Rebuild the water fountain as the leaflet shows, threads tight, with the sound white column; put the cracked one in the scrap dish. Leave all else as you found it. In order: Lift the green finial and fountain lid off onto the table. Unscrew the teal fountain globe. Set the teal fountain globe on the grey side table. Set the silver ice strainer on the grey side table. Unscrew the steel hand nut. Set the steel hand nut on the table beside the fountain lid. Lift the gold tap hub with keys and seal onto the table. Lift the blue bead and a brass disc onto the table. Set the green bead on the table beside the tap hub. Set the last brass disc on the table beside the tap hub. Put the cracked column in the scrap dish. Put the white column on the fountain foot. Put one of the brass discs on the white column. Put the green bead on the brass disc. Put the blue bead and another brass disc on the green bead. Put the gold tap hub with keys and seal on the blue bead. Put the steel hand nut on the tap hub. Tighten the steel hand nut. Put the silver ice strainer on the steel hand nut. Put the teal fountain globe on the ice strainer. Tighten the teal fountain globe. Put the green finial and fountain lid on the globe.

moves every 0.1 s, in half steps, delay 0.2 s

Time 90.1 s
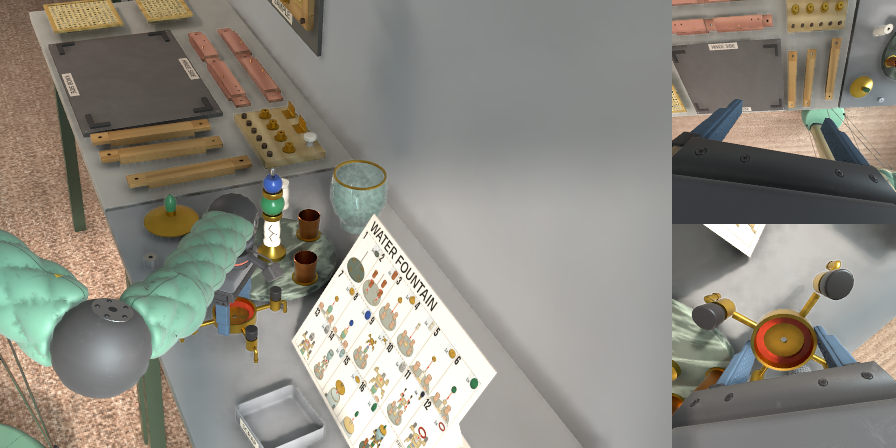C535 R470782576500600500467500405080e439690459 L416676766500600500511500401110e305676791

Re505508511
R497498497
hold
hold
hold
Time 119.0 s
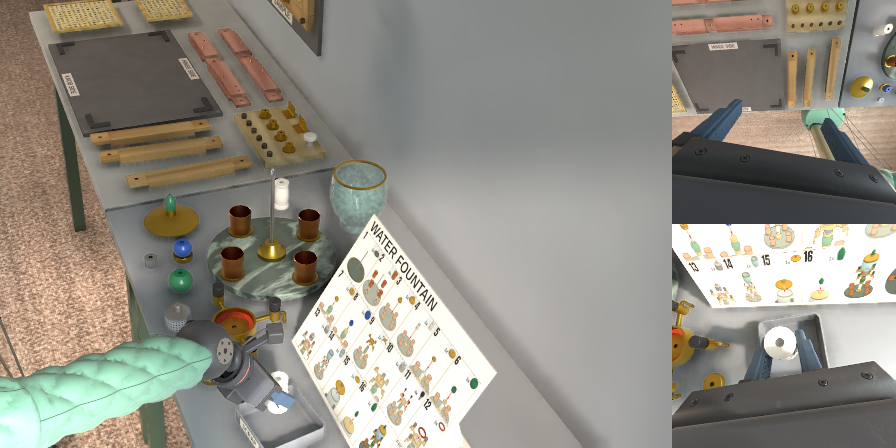C535 R494774523553577536557500418032e389682415 L416676766500600500511500401110e305676791

hold
R497506497
R497516494
R497532494
R499540493
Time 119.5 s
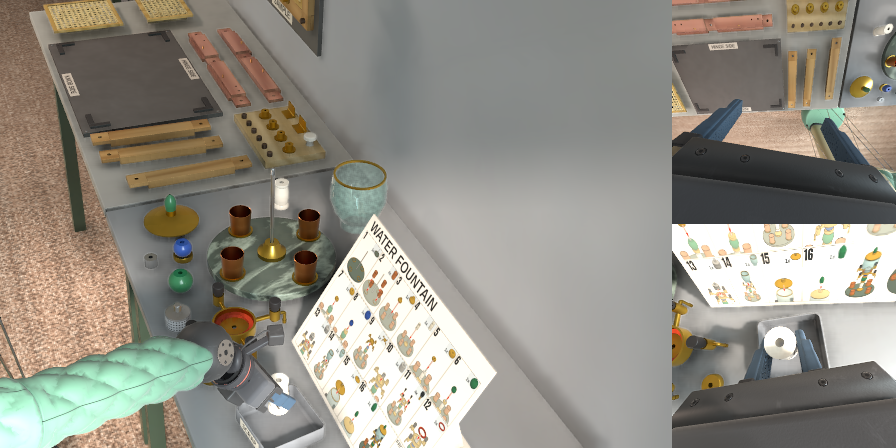C535 R494775523553577536557499418032e390682415 L416676766500600500511500401110e305676791

R499538496
R499528496
R497520497
R497512497
R499504499
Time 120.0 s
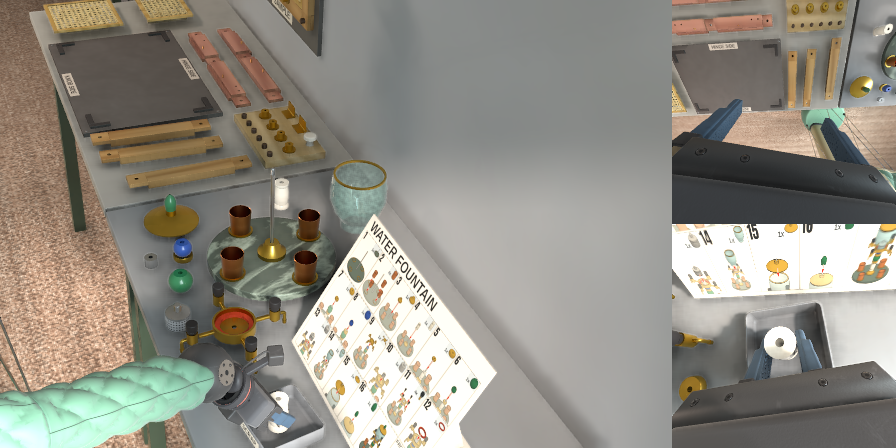C535 R494785522553577536557500418032e392686416 L416676766500600500511500401110e305676791

hold
hold
R499498499
hold
hold
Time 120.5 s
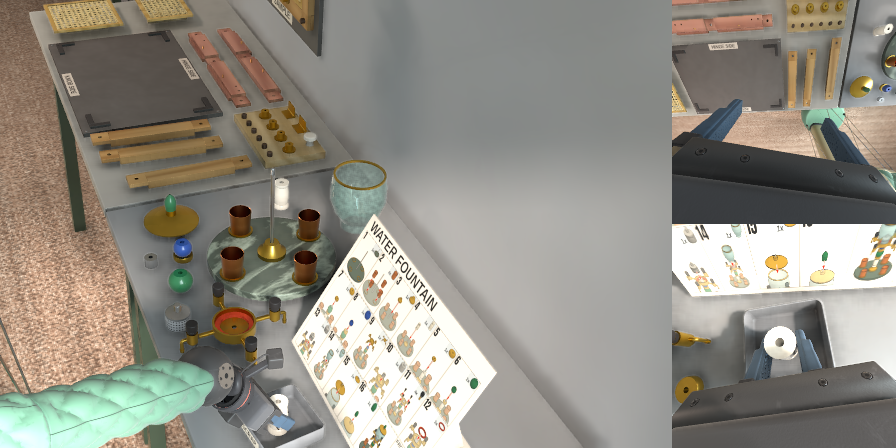C535 R494786522553577537557500418032e392687416 L416676766500600500511500401110e305676791

hold
R499498499500500500522
hold
hold
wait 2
R497488497
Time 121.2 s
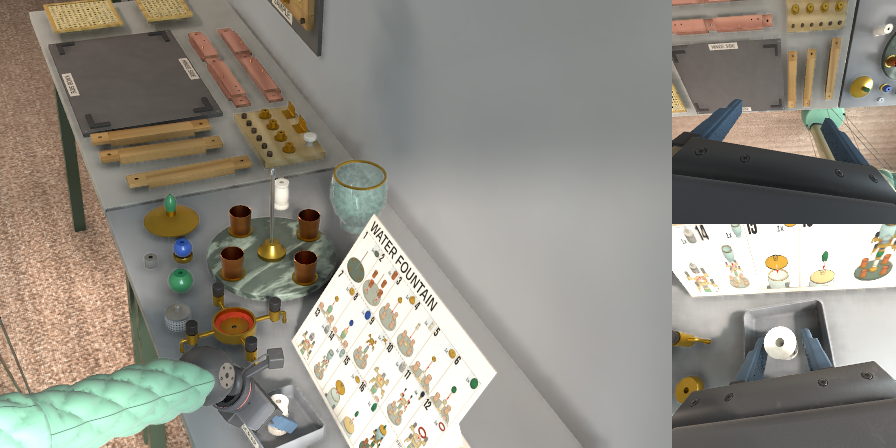C535 R495786523553577537557500418054e392687416 L416676766500600500511500401110e305676791

R497474497
R499446499
R497420503
R497412525500502500500
R496416554501504499500
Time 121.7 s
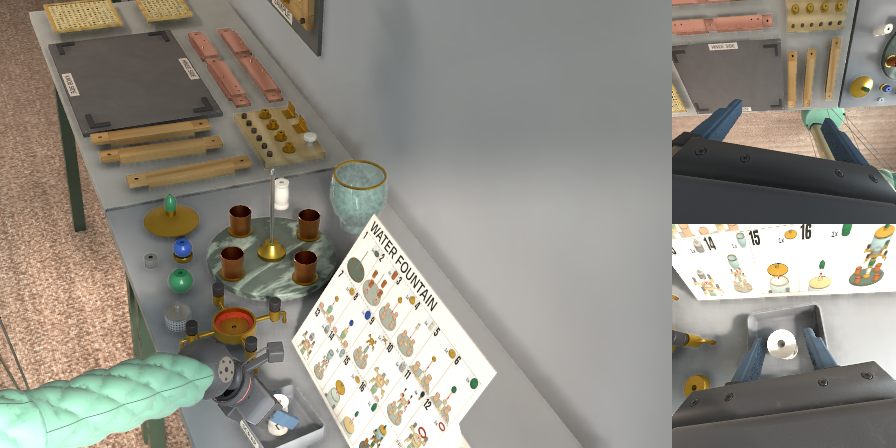C535 R494782522553577536557500418054e390685415 L416676766500600500511500401110e305676791

R496430579501504499500e550490529
R496448590501506501500e566490536
R494454600501506501500
R494458600500506500500
R494454598500506500500
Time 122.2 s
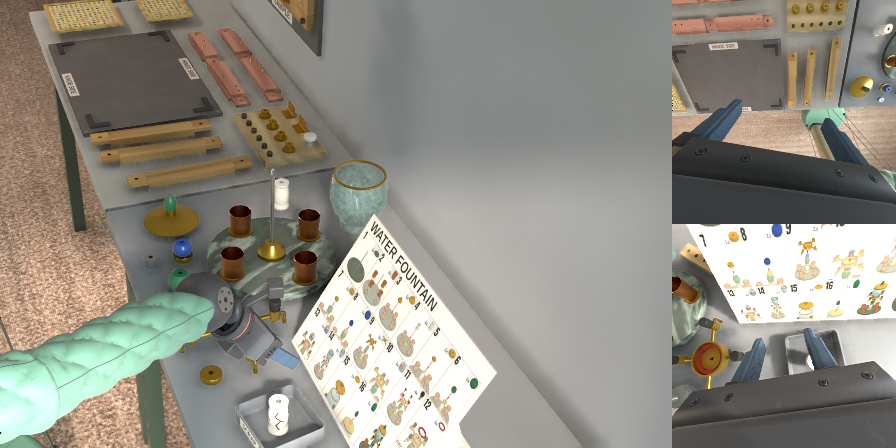C535 R494760538554576535554500416054e397680419 L416675766500600500511500401110e305675791

R493458596500506500500
R493458596500506500500e581492566
R494456600501506499500e582490573
R494456600501506499500e581494580
R493458599500506500500e579492585
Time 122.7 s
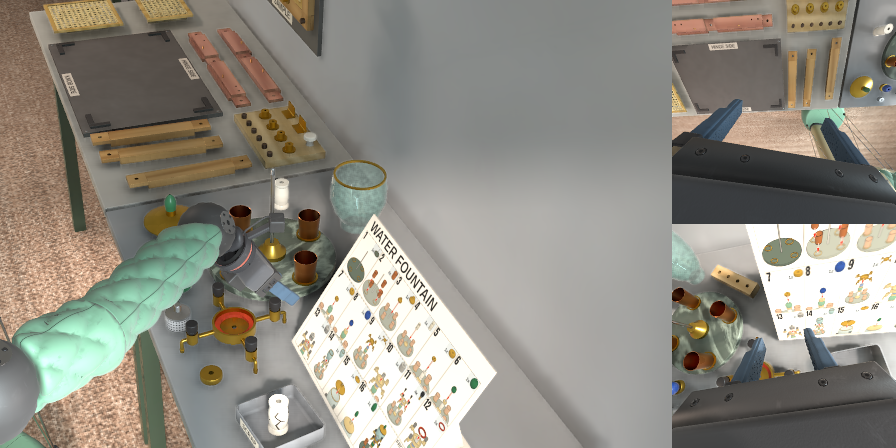C535 R493750565556577532549500413054e417680433 L416676766500600500511500401110e306676791

R494456598500506500500
R494456598500506500500
R494456598500506500500
R493458596500506500500
R493458596501506499500
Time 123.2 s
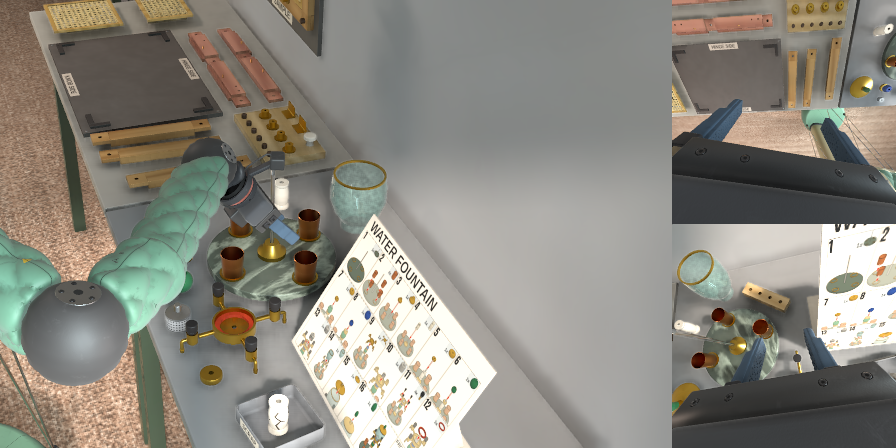C535 R493739592558577528544500410054e437677454 L416676766500600500511500401110e306676791

R493458599501506499500e556482607
R493466602500506500500
R494476606500506500500
R494494606500506500500
R494508603501506499500
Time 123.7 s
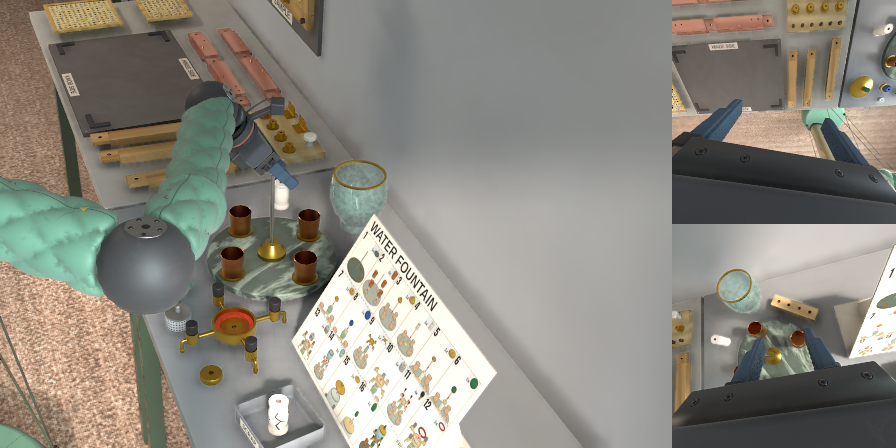C535 R492729616559577525539500408054e452672480 L416675766500600500511500401110e305676791

R494528595501506499500
R493544590500506500500
R493556585500506500500
R493566579
R495568575501504499500
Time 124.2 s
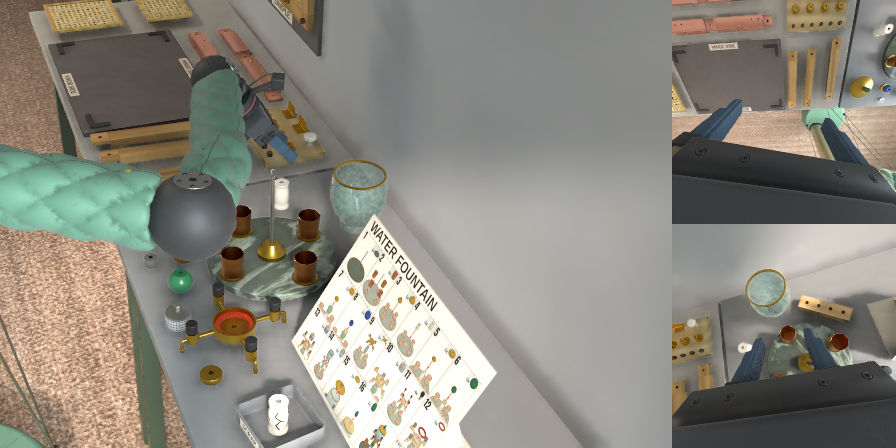C535 R491732645560577522534500406054e461676510 L416676766500600500511500401110e305676791

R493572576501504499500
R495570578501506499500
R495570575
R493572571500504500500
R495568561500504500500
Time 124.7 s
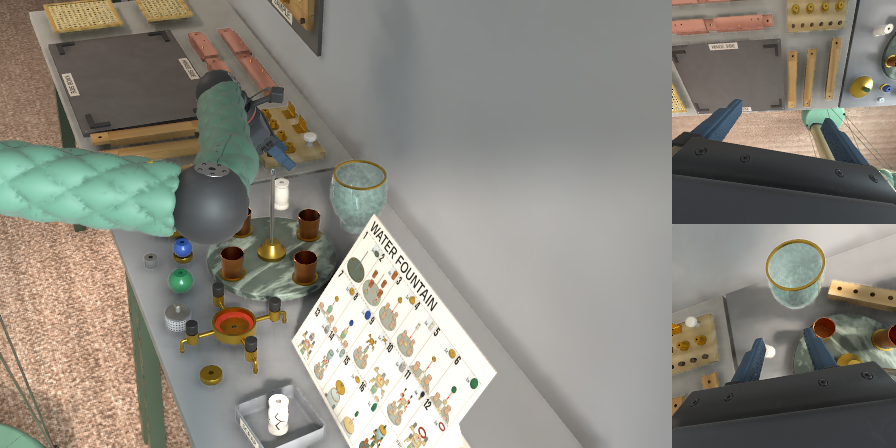C535 R491753669562577519529500404054e463688534 L416676766500600500511500401110e305676791

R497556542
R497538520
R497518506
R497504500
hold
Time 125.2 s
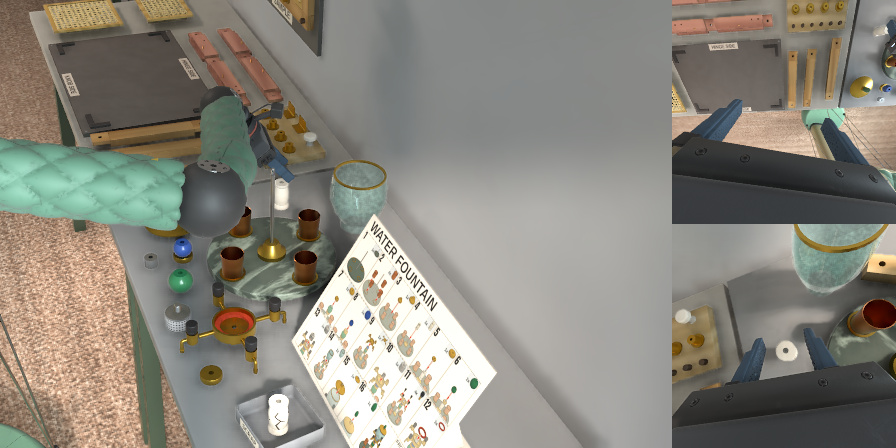C535 R490770683562577517526500403054e461698550 L416676766500600500511500401110e306676791

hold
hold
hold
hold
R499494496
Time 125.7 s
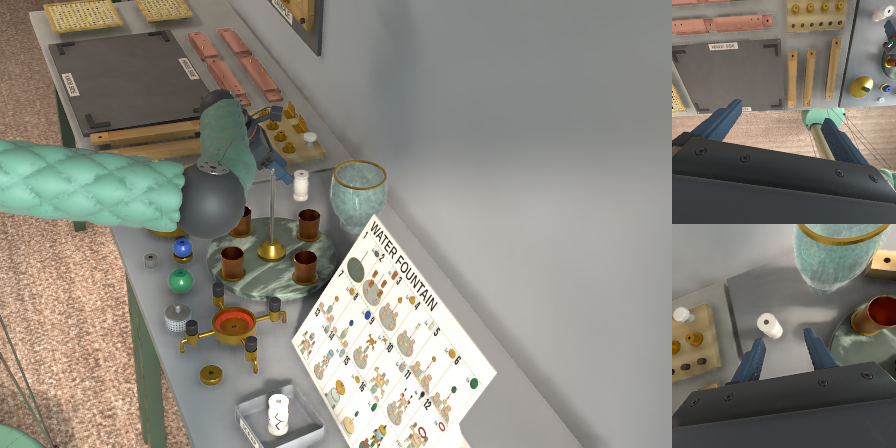C535 R490771684562577517526500404054e461699551 L416676766500600500511500401110e306676791

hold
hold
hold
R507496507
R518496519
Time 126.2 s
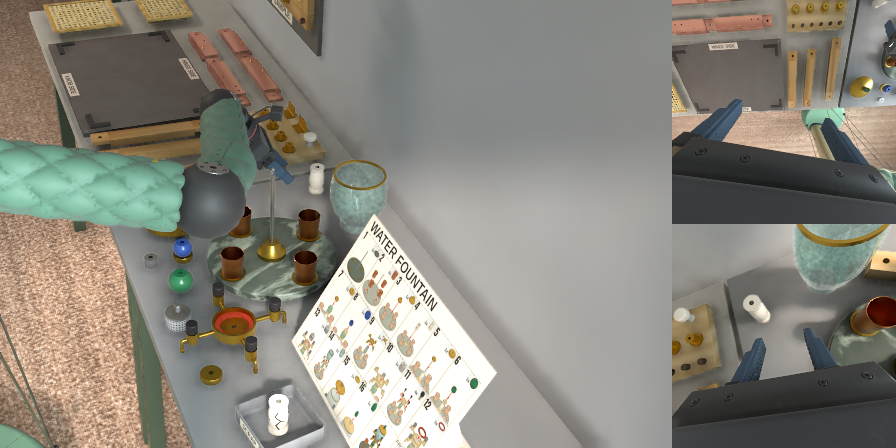C535 R490771683562577517526500404054e461699550 L416676766500600500511500401110e306676791

R538496536
R554498550
R561496557
R560496556
R545494540e484514563
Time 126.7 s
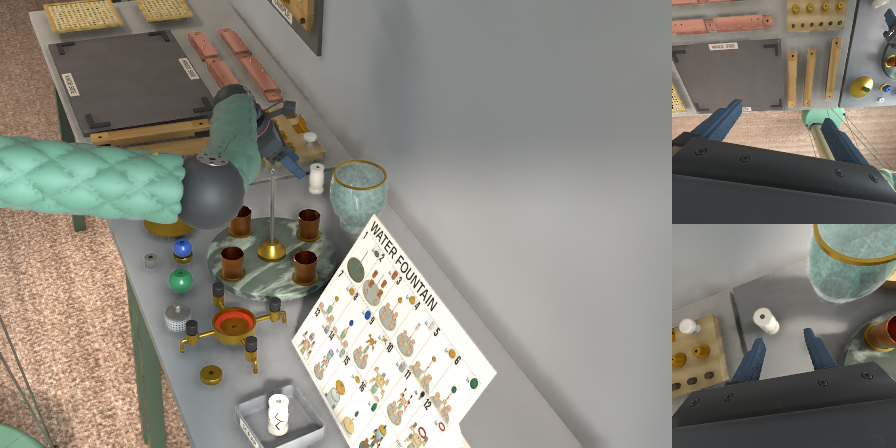C535 R498771691562577517526500404054e460699558 L416676766500600500511500401110e306676791

R527494524e485518545
R511496509e490512530
R500496500501500499500e493510521
hold
hold
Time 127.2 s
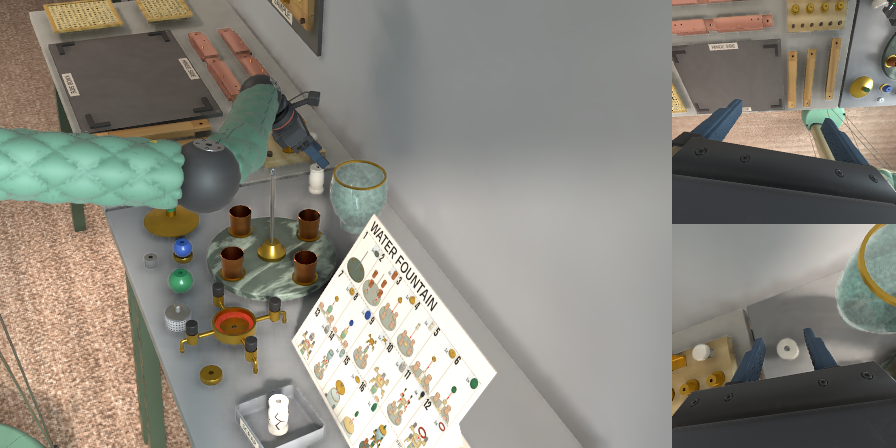C535 R509771701562577517526500403054e457700568 L416676766500600500511500401110e306675791

R499512499
R499530499
R499550499
R497560497
R497554497
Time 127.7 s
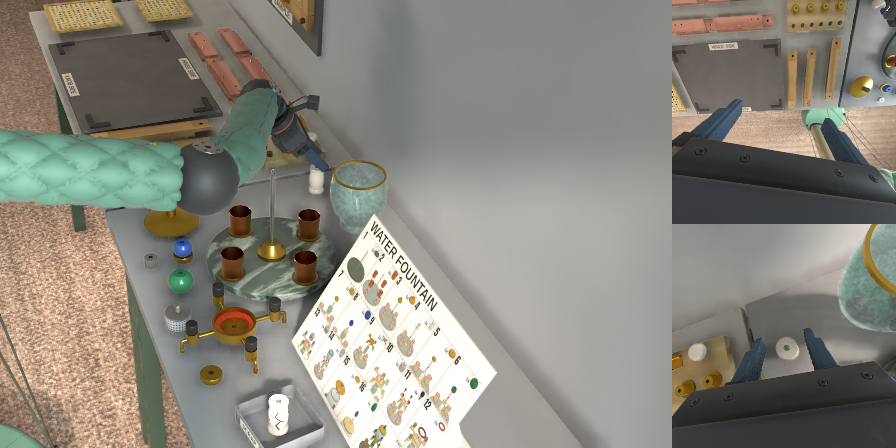C535 R509774701562577517526500403054e457702569 L416676766500600500511500401110e305675791

R497540497
R497518497
hold
hold
R499496499500500500460
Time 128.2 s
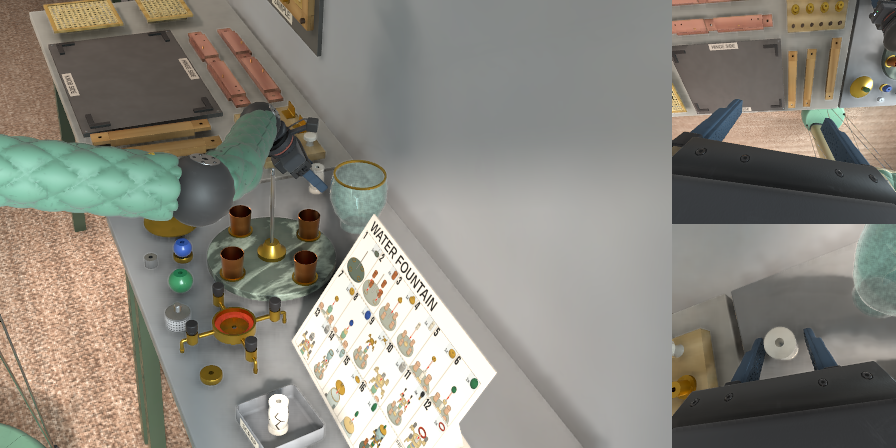C535 R509787701562576517526500403054e455708571 L416676766500600500511500401110e306675791

R499496499500500500460
R499496499500500500460
R499496499500500500460
hold
R497496497
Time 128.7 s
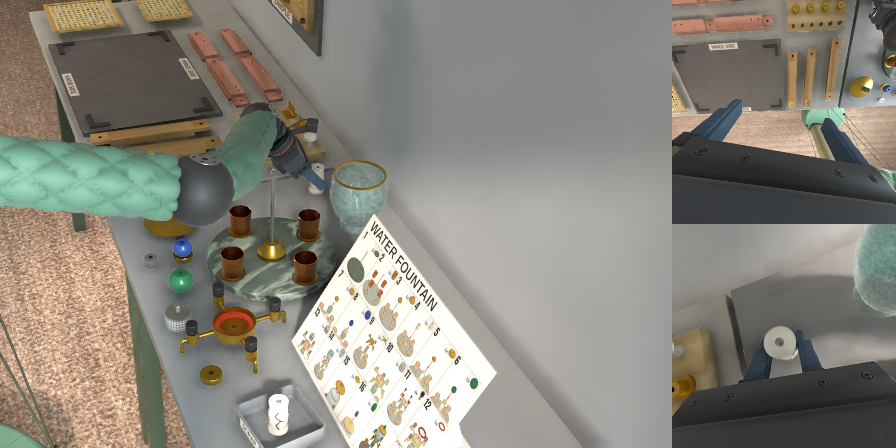C535 R509787701562577517526500403032e455708571 L416676766500600500511500401110e306675791

R497494497
R497482497
R497466494
R493442479500498500500
R486424460500496500500
R482416442500494500500e522466442
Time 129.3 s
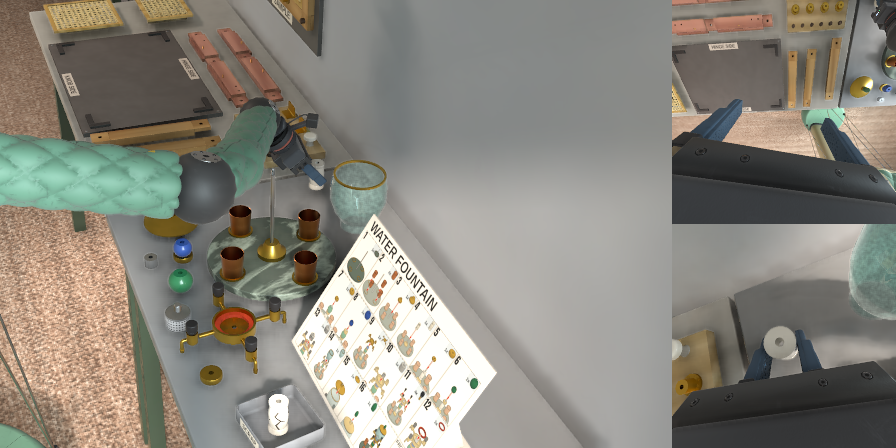C535 R508783700562577517526500404032e455706570 L416676766500600500511500401110e306675791

R478420432500492500500
R476424426500492500500
R474424422500492500500
R474426422500492500500
R476426423500492500500
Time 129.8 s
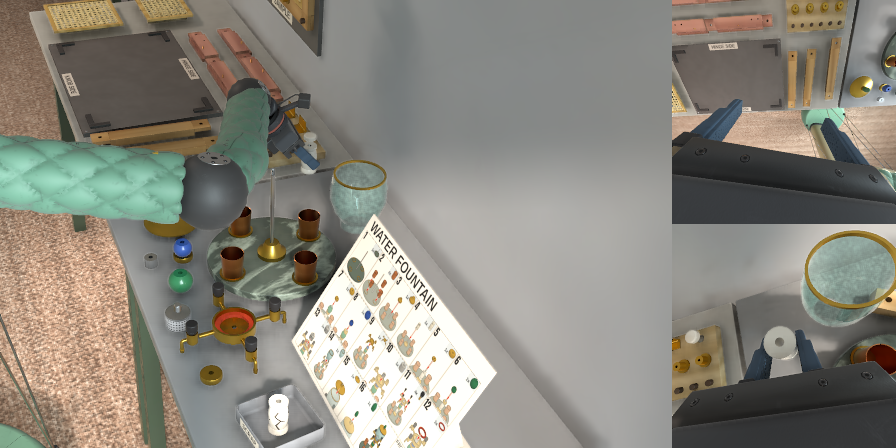C535 R503762684561576521533500405032e461695551 L416675766500600500511500401110e306676791

R474424422500492500500
R473426420499492501500
R474426422499492501500
R474426422500492500500
R474428422500490500500
